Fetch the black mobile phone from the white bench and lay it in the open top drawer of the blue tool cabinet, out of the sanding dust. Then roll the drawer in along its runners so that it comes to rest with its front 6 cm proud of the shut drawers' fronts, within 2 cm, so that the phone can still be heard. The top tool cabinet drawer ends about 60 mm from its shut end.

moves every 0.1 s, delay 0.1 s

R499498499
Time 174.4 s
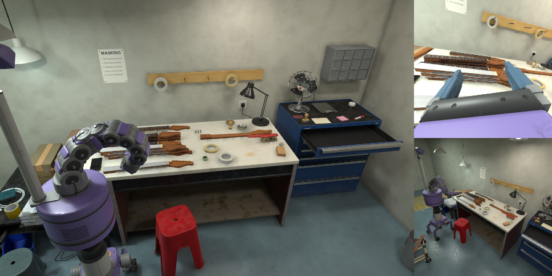C532 R382752634497507600593463506094e414705544

R505497503500504502500
R515494509500510504500
R527490516500516507500
R536487521500522510500
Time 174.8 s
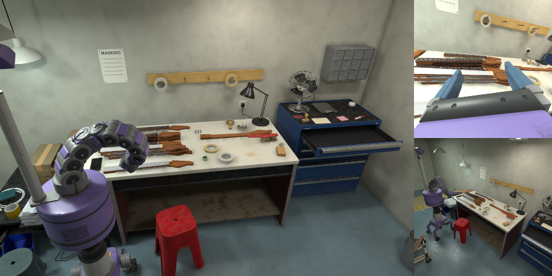C532 R385751636503507600594466499094e413705544

R541486524500526511500e481487523
R541485524500527511500e478477540
R541485523500527511500e475471544
R540485520500527511500e471469547
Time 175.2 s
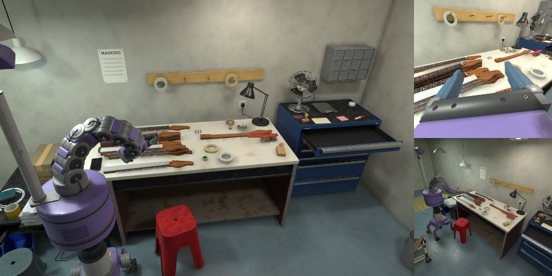C532 R405745648540512591591483462094e405700553

R537485513500528511500
R532484504500528511500e469468537
R525487494500528512500
R516489490501528511500e466467538
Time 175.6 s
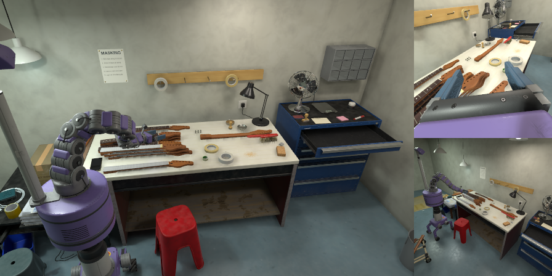C532 R419741653566521572574495433094e393686569

R511494484500528511500e464465543
R508492483500528511500e464467538
R505493482500528512500e466470534
R503493480500528512500e468473534
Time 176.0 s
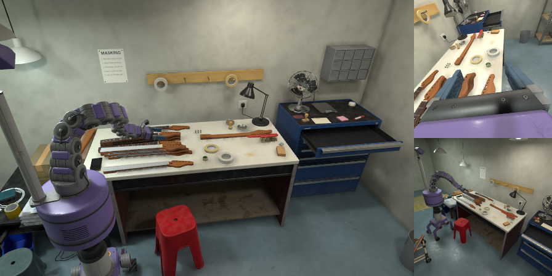C532 R426738647586536537537506407094e380673584

R502493478500528512500e471475530
R500494476500527511500e477481524
R498494474500527511500e482486519
R498494473500527512500
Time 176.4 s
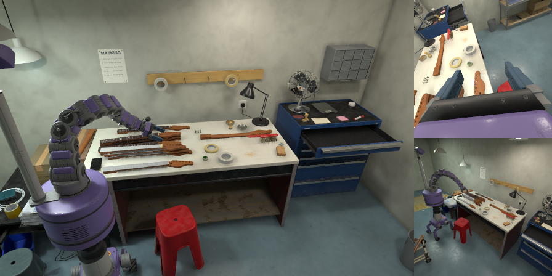C532 R427736637586551502496509400094e369662595

R497494475500527511500
R497494474500527511500e490497518
R496493477500524510500e493498518
R497494482500519508500e495502516
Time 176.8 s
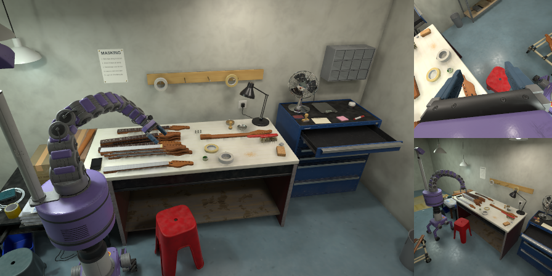C532 R427735627569565470457505410094e364659601

R497496487500514505500
R498496490500510503500
R498497493500506502500
hold
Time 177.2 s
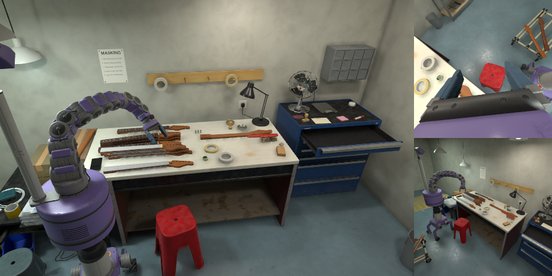C532 R426734622558570459441501419094e363659605

hold
hold
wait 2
R499497497
hold
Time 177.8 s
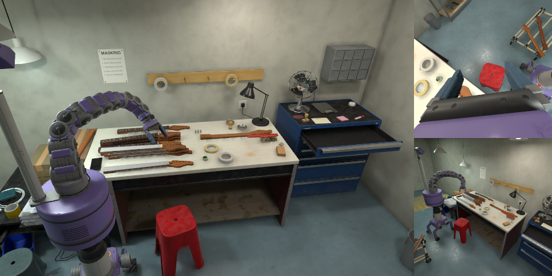C532 R426734622556571457439500420094e363659606

hold
hold
R489502500499494501500
R478507502499487501500
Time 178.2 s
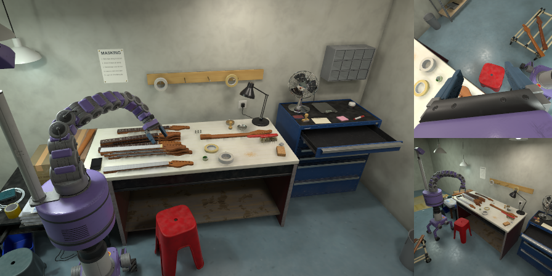C532 R426734622556571457440500420094e363659605

R469511504499481502500
R463514506499478503500
R459515507499476503500
R457516507498474503500
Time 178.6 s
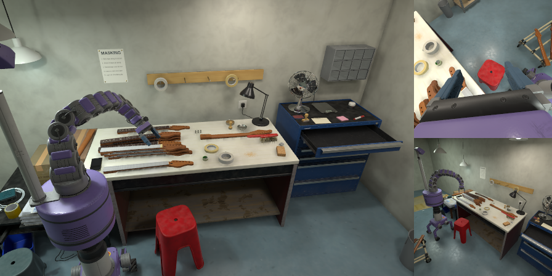C532 R413739624565571472462498407094e363656598

R455517508498473504500
R452519509498473504500
R451520508498472504500
R451519508498472504500e489506495
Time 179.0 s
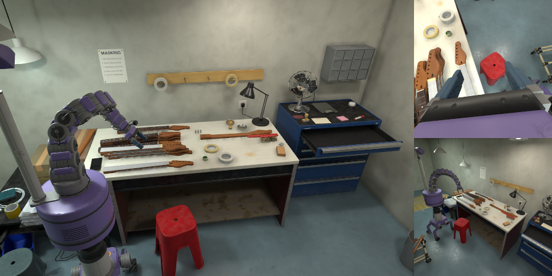C532 R394747628568573497502494400094e360655593

R450519508498472504500e488506496
R450518509499472504500e483503501
R449518509498471504500e480502504
R448519507498472504500e478503505
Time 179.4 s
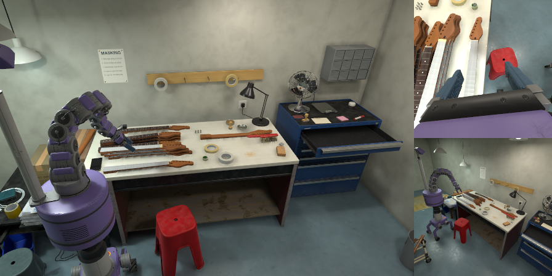C532 R375754632563575520538493408094e353658593

R449518507498472504500
R447519506498471504500
R448519507498471503500
R446520505498471503500e480511507
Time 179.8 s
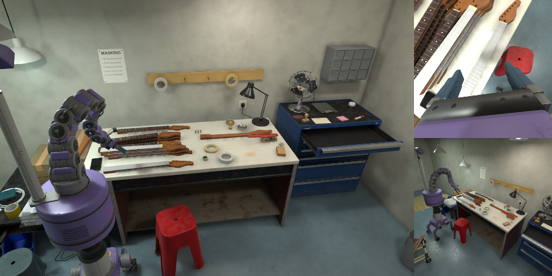C532 R351764636543579543577493436094e344660595

R446519505498471504500e482511508
R447518505498471504500e486512508
R448518505498471503500e487515508
R446519504498471504500
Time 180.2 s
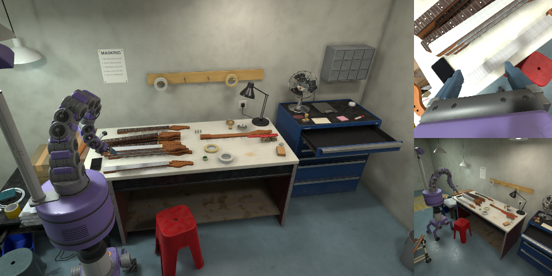C532 R330771638522582553595495469094e335665599

R452516504499473503500
R461512503499478503500e493512511
R470509501499484502500
R480506500500488502500
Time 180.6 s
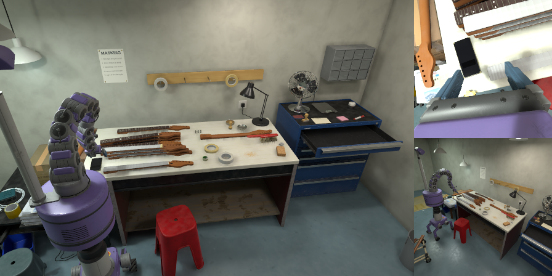C532 R307780641495584555599498511094e331672602

R488503500500492501500
R496500500500497501500
hold
hold
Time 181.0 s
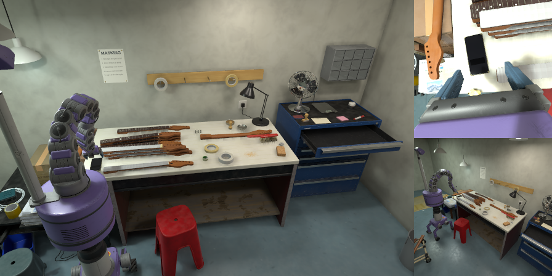C532 R301782641488584553597500523094e330674604

R500498499
hold
R500498500
hold
hold
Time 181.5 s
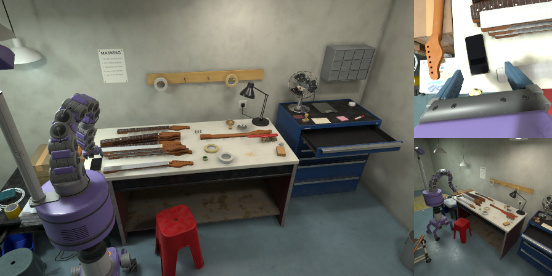C532 R301782641487584553597500523094e331674604

hold
R497506505
R493515512
R490522518
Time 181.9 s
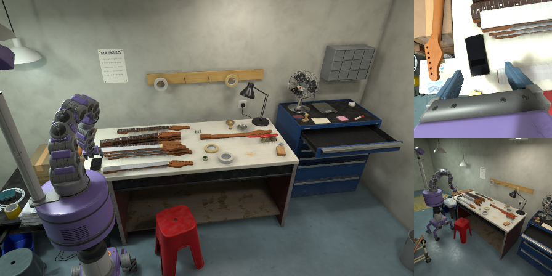C532 R300785643487584553597500523094e330675604

R488526520501499500500
R488527521
R487527521e476526513
R487527521
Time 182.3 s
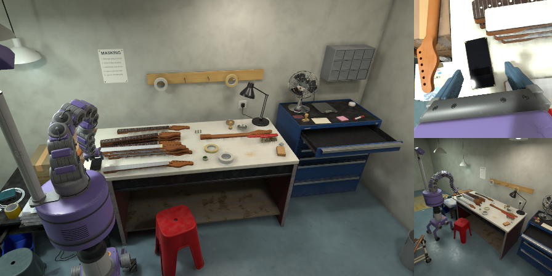C532 R295796653487584553597500524094e324686610

R487526521501499499500
R491521515
R494513511
R497506504
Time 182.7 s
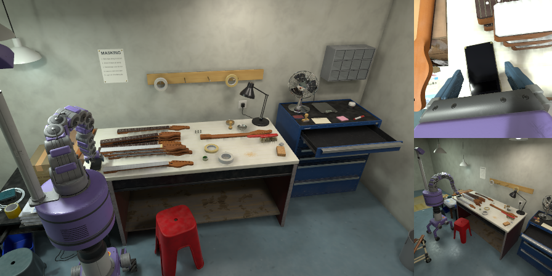C532 R290807661487584553597500525094e314697614

hold
R501498499
hold
hold
R500500499
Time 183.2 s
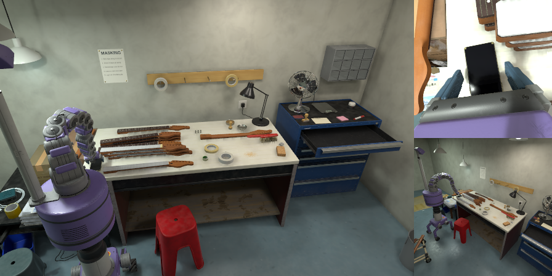C532 R290808662487583553597500524094e312699614

R500502499
R500503499
R500503499500500501500
R500503499
